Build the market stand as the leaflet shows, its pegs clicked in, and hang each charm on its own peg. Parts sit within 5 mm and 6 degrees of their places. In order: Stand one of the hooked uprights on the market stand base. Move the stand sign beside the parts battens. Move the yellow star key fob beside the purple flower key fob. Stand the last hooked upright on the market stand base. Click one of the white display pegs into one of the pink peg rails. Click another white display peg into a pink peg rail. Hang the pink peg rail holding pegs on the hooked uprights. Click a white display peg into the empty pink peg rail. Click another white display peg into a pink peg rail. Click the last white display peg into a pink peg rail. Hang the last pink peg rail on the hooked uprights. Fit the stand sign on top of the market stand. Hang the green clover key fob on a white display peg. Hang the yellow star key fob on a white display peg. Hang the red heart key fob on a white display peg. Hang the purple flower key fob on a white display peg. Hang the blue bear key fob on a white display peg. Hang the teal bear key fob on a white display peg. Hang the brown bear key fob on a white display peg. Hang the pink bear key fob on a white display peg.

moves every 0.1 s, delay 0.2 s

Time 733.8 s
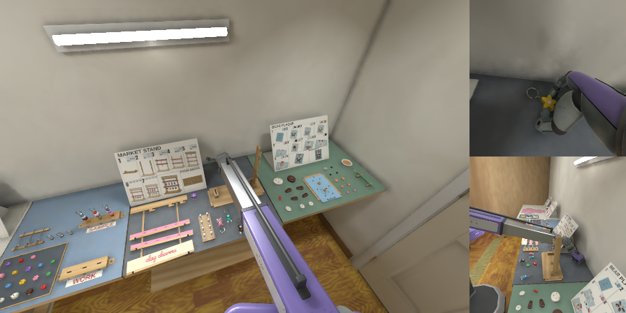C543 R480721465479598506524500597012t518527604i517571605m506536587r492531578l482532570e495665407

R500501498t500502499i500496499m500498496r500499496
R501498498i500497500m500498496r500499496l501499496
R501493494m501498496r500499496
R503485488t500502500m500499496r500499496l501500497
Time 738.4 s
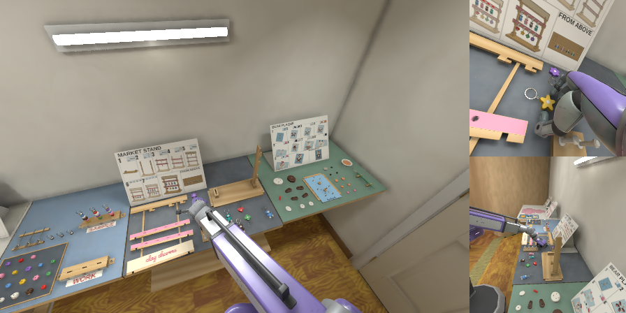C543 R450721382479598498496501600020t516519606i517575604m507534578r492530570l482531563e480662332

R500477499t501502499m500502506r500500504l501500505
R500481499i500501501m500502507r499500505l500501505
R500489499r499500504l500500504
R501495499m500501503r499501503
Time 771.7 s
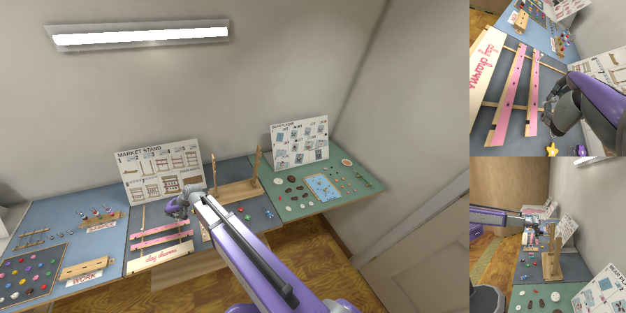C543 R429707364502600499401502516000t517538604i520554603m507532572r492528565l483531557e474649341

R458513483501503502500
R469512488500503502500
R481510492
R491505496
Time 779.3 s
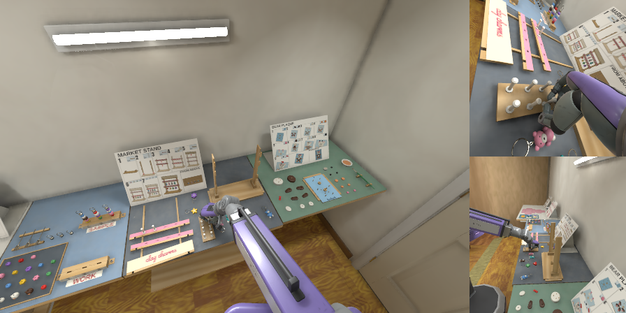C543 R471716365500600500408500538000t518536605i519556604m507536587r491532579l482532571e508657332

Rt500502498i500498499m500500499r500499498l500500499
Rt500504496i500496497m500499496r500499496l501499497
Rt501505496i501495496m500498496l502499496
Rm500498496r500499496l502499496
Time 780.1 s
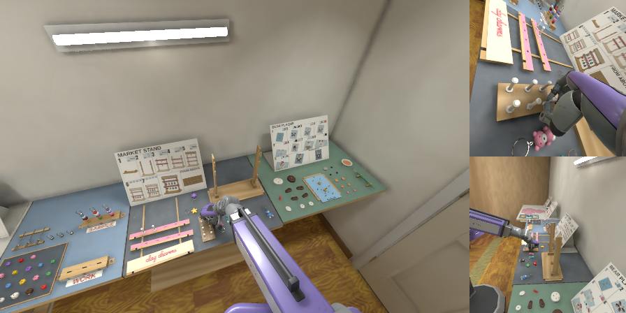C543 R471716365500600500408500538000t518538603i520554602m507534582r492530574l483530565e508657332

R486481509500499500500m500499496r500499496l501500497
R475479512i501495497m500499496r500499496
R463481510499499501500t501502498i501497498m500499496r500499496l500501499
R452485505499501503500t501502499m500501498r500500497
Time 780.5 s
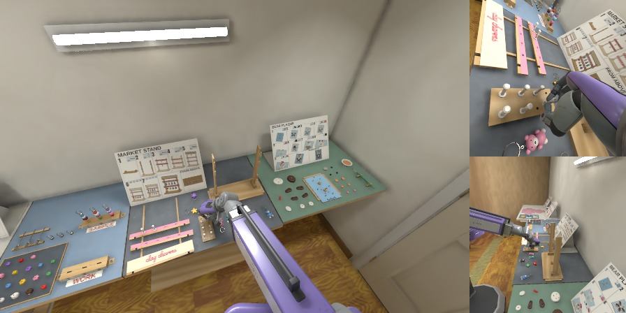C543 R469712367500600500407500538000t517538604i520554603m507532577r492529570l484530560e506653334

R445492497499502504500m500501500r500501498l500501502
R441498491499502505500t500503498i500496498
R440505485m500500499r500501498l500500501
R441510482500501502500t501505497i501495497m500500498r500500497l500500499
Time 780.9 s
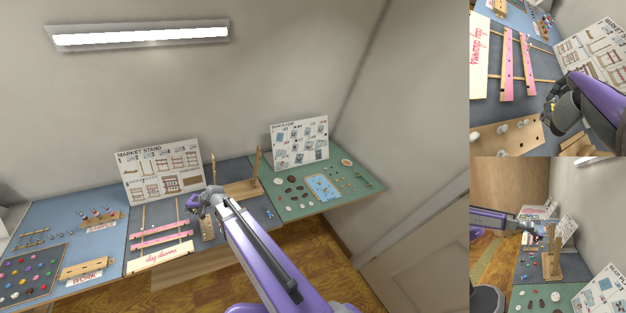C543 R448705369498600498408498539000t518538604i520554603m507533574r492529567l483531559e487649338

R446514480501501500500i501494497m500500497r500500496
R455515482502500498500t501506496i501494496l501500499
R467513485502499497500m500500498l501500499
R479509490r499500498
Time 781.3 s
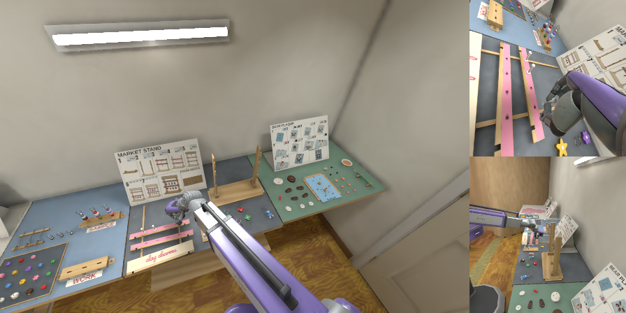C543 R429708364496600498408497540000t518538604i520554603m507533572r492529566l483531558e473652335

R490505494501499499500t501505497i501495497
Rt501502499i501497499
R500501498m500500503r500501500l501500503
Rm500500504r500501501l501500504
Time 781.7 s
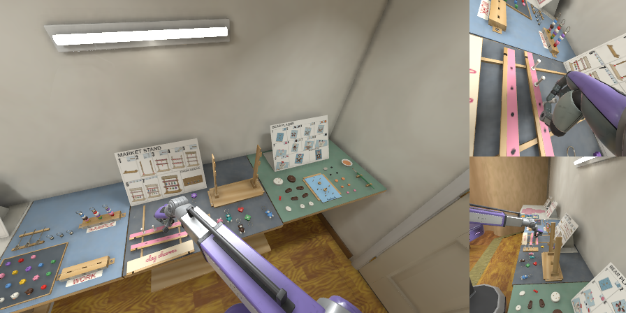C543 R419712360500600500408500539000t518538604i520554603m507533570r492529565l483531557e463655332

Ri500497498m500500504r500501502
Rm500501503l500501503
hold
hold
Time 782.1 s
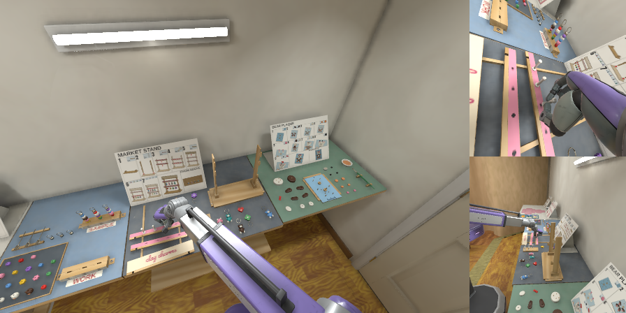C543 R419713360500600500408500538000t518538604i520554603m507533574r492530567l483530559e463655331

R500501499498500497500
R499503498496500495500
R498505499496500494500
R499505500497500495500
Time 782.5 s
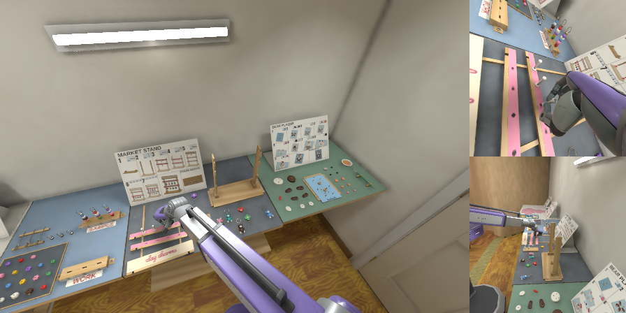C543 R419713360501600499408501538000t518538604i519554603m507533576r492530568l483531561e462655332

R499505501
R499505500
R500505500m500500501r499500500l501500502
R500506500t500503498i501496498m500499500r499500499l501500501
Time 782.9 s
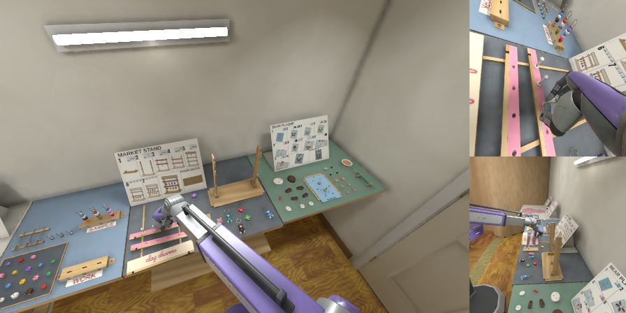C543 R418714360507600495408509538000t518538604i519554603m507533575r492530568l483531561e459655334

R501507499t500504498m500499499r500499497l501500500
R501508498i501495497m500499497r500500496l501500498
R501510498t500505498m500500496r500500496l501500497
R501511499i501494497r500500496
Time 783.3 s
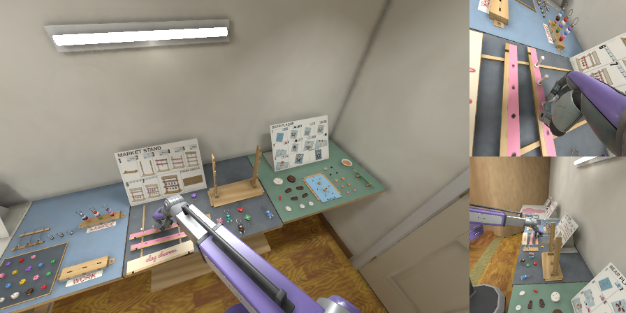C543 R418716360507600495408509538000t518538603i520554603m507533575r492530568l483531561e458656335

R501510499i501495498m500500498
R500508499
Rl501500500
hold
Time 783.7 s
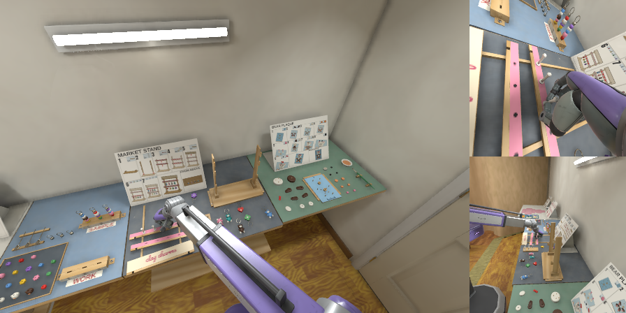C543 R418718360507600495408509538000t518538603i521553601m507533571r492529564l483531557e458657335

hold
R500505499t500503499i500498499r500500499
R500504499t501500500i499500500r500500501l500500501
R500502499t500499500i500501500r500500501l500500501
R500499499r499500500l500500501
R500495499t500498501i500501501r500500499l500500499
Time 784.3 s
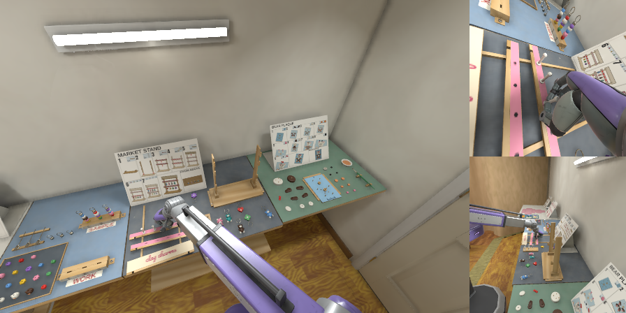C543 R418718360507600495408509538000t518538603i521554601m507533571r493529564l483531557e458658335

R501491499t500498500i500501501
R501484499t500495500i500505501m500500501r500500501l501500500
R502477499t499491501i499510503m500501508r500499505l500501504
R508474499501499501500t499494501i498508503m499502511r500499506l500501506
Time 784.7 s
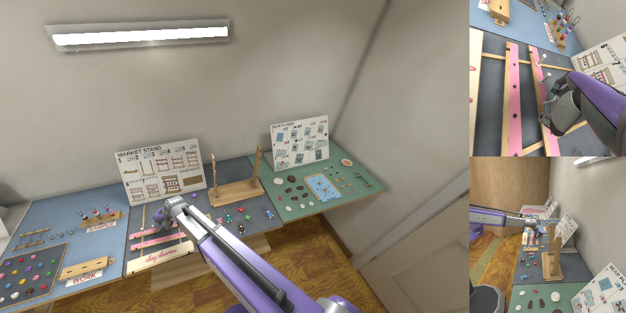C543 R418716360507600495408509538000t518536603i520555602m507533571r492529564l482531557e459656334

R516473500502496501500t500499500m499502511r499501508l500501510
R530477501502493501500t500502500m499502508r499502508l500501509
R542480502502491502500t500502500i499500500m500501503r499502505l500500506
R553487502502489502500m500501503r500501503l500501504
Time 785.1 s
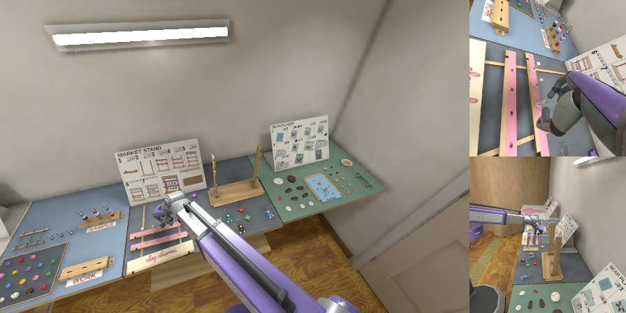C543 R421707360507600496407508536005t517529604i519564605m506534581r492529571l482532563e462648334

R559493502501488502500m500501502r500501502
R560502502500488502500m500501502
R558509502499488502500
R550515502499489502500l500500501
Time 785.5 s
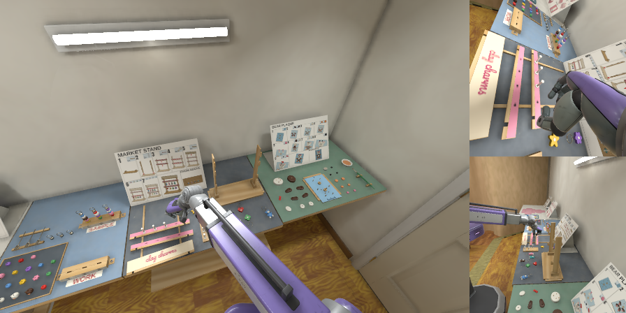C543 R439701361504600500403504523004t518531604i518564605m506535585r492531578l482532569e480644335

R541517502500490502500
R528515501500493501500
R516510500500496500500
R507505500
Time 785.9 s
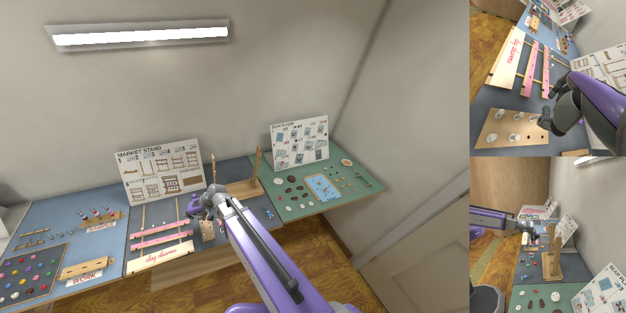C543 R459705362500600500400500508004t517531604i518564605m506536586r492531579l482532570e498648338

hold
hold
hold
hold
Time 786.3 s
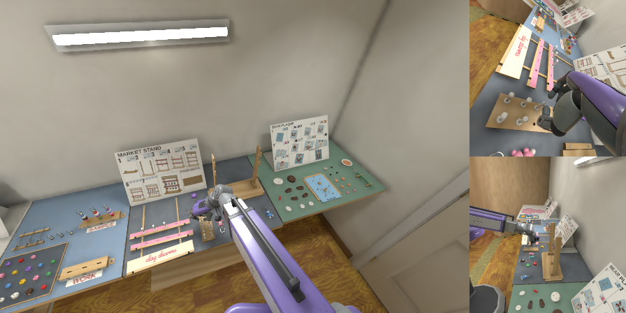C543 R463708362500600500400500505004t517531604i518564605m506536586r492531579l482532570e501650339

R500505498
R500510498501499500500
R500516499
R500519499
R500518499
